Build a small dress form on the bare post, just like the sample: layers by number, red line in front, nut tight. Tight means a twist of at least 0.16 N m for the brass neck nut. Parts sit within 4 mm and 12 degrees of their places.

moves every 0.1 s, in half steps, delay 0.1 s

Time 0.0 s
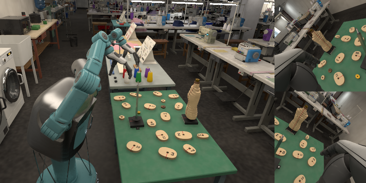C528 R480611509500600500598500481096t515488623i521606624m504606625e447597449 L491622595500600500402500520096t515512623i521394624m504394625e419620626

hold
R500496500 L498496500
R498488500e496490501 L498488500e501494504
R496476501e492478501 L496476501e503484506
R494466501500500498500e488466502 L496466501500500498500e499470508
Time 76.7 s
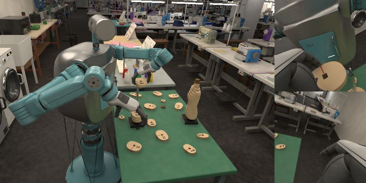C528 R498614407509595529596500471096t515489623i521603625m504604625e406602398 L512627523494595531598500519066t514491624i521410626m505410625e535600577

hold
Lt503469495
hold
hold
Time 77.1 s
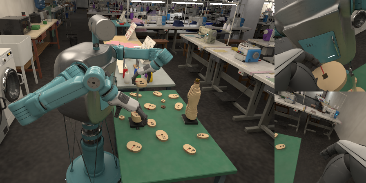C528 R498614407509595529596500471096t515489623i521603625m504604625e406602398 L512627523494595531598500519066t514491625i521410626m505410625e535600577

L495500528
L489502555
L485502569
L486502567500498500500
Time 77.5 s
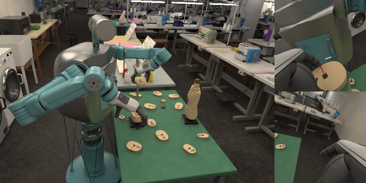C528 R498614407509595529596500471096t515489623i521603625m504604625e406602398 L510627532495595530598500519066t514491625i521410626m505410625e536601586

L490504551
L494506535
L496510520
L497516510
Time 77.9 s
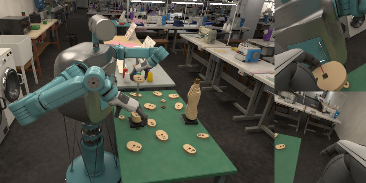C528 R498614407509595529596500471096t515489623i521603625m504604625e406602398 L508629540494595530598500520066t514491625i521410626m505410625e535603594

L499526504e499508506
L500532500e499512506
L500536500e498516502
L500538500t504468495e498520504
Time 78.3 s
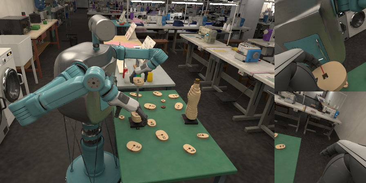C528 R498614407509595529596500471096t515489623i521603625m504604625e406602398 L508635540494595530598500520066t514491625i521410626m505410625e535606596

L500538500e498520504
L500540500e498520504
L500552500
L500566500
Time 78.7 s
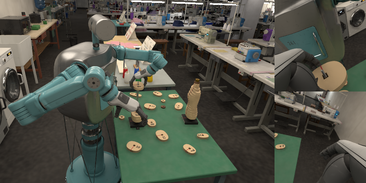C528 R498614407509595529596500471096t515489623i521603625m504604625e406602398 L508644540494595530598500520066t515492625i521410626m504411625e534611596

L500586500
L500600500
L500608500500500500500e490548503
L500610502
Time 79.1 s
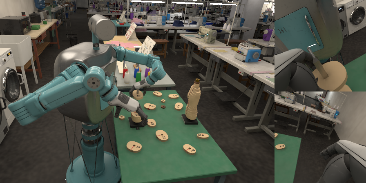C528 R498614407509595529596500471096t515489623i521603625m504604625e406602398 L508664540494595531598500520066t516492625i521410626m504411625e532621597

L500610502
L500604502
L500584502
L500562500
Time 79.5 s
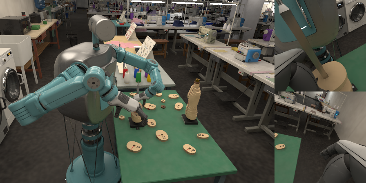C528 R498614407509595529596500471096t515489623i521603625m504604625e406602398 L508685540494595531598500520066t515492625i521410626m504411625e529631596

L500540500
L500524500
L500514502
L500512502
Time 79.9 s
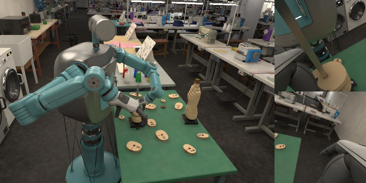C528 R498614407509595529596500471096t515489623i521603625m504604625e406602398 L508691540494595530598500520066t515492625i521410626m504411625e528634596

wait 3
Lt501484499i500510500m500506499
Lt500501500i500501500m500501500
Li500499500m500499500
Lt500501500i500498500m500498500
Lt500501500i500498500m500498500
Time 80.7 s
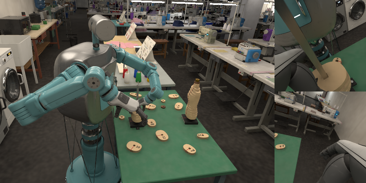C528 R498614407509595529596500471096t515489623i521603625m504604625e406602398 L508692541494595530598500520071t515495625i521408626m504408625e528634596

Lt501502500i500497500m500497500
Lt501511499i500492500m500492500
L500500498t500512500i500492500m500491500
Li500493499m500494500
Li500498499m500498500
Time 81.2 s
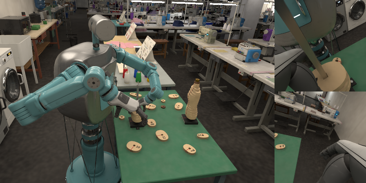C528 R498614407509595529596500471096t515489623i521603625m504604625e406602398 L508692540494595530598500520092t515506624i521398626m504400625e528634596

L501490492i500501500
L504474480t500499500i500501500e510482483
L508460465500496500500
L510458451500488500500
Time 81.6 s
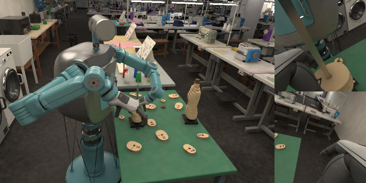C528 R498614407509595529596500471096t515489623i521603625m504604625e406602398 L509688537494595530598500521089t515506625i521404627m504400625e529631593

L514460449500478500500
L518464454500470500500
L523464463500464500500t500498500m500502500
L528464471500460500500
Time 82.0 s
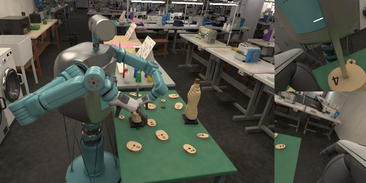C528 R498614407509595529596500471096t515489623i521603625m504604625e406602398 L512680527488595529592500540088t515506625i521405627m504400625e531629589

L535462482500458500500
L538462489500460500500
L540464499500460500500
L541466507500460500500i501495498
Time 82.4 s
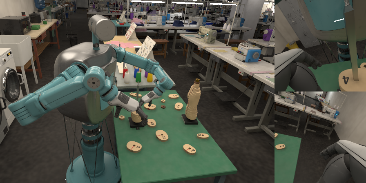C528 R498614407509595529596500471096t515489623i521603625m504604625e406602398 L519672524480595524576500565086t515504625i521405627m504402625e531626594

L542468515498460500500t500496500m500502500e500478548
L542470521498462500500t500501500i500493498m500501500
L541474527500462500500t500501500i500496498
L541478529500460500500
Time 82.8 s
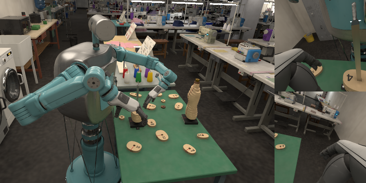C528 R498614407509595529596500471096t515489623i521603625m504604625e406602398 L528666528474595517555500584086t515504625i521402627m504403625e531622604

L540480533500460500500i500498499
L540482537500460500500
L537484539500460500500
L537484539500460500500t500498500i500493498
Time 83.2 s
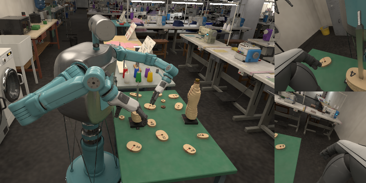C528 R498614407509595529596500471096t515489623i521603625m504604625e406602398 L536661535470595509528500596085t515504625i521405627m504403625e527619616

L537486541500462500500t501492501i500497499m500502500
L535488543500462500500t501487501i500501500m500504500
L533492542500460500500t500502499i501495498m500499500e473482551
L533492544500460500500t500507499i501495498
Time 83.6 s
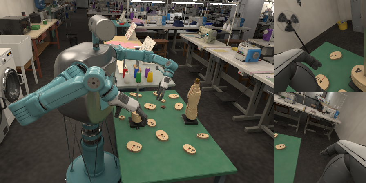C528 R498614407509595529596500471096t515489623i521603625m504604625e406602398 L544659543469595500500500600074t516495625i521407628m504405625e522617627

L532492546500460500500
L532494546500460500500i500496498
L530496546502462500500t500501500
L530496546502462500500i500496498
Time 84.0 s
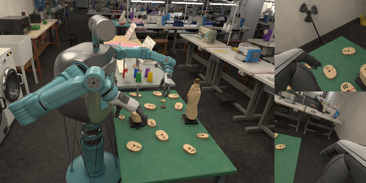C528 R498614407509595529596500471096t515489623i521603625m504604625e406602398 L550658553470595491471500596086t515505624i521405627m504402625e515614636

L528498548500460500500t500498500i500493498m500501500
L528498548500460500500t500492501i500496499m500503500
L528500550500460500500t500487501i500501500m500504500
L528502548500460500500t500502500i500499499m500499500
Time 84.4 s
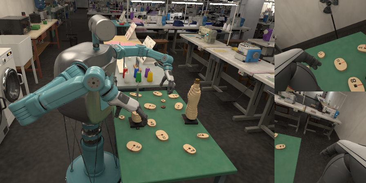C528 R498614407509595529596500471096t515489623i521603625m504604625e406602398 L557657562474595483445500584079t515498625i521403627m504404625e508611644

L526502548500460498500i500496498
L524502549500462498500
L524504549500462500500
L526506550500460500500
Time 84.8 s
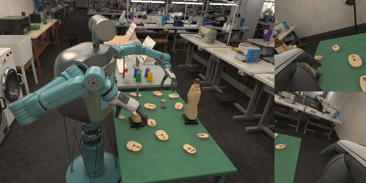C528 R498614407509595529596500471096t515489623i521603625m504604625e406602398 L562658572480595476424500565085t515504625i521404627m504402625e501609649

L524506549500460500500
L522508549500460500500
L522508549502460500500
L522510549502460500500
